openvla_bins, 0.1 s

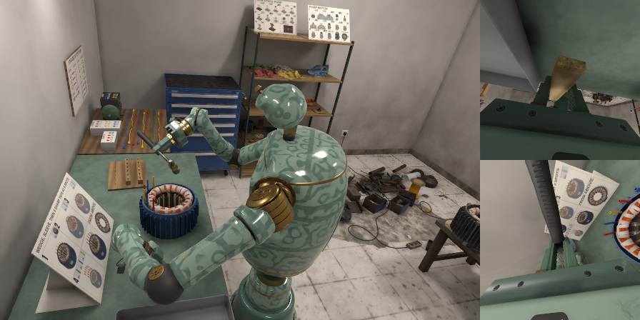R -317 -37 1170, -72 64 -28, 10 49 87, 14. L -250 394 1047, 51 72 48, -15 -47 87, 33. Base. Camera 1772, 11 -86 -49

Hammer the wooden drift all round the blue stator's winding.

132 135 127 152 120 112 0 126 141 135 128 128 128 0 128 128 128
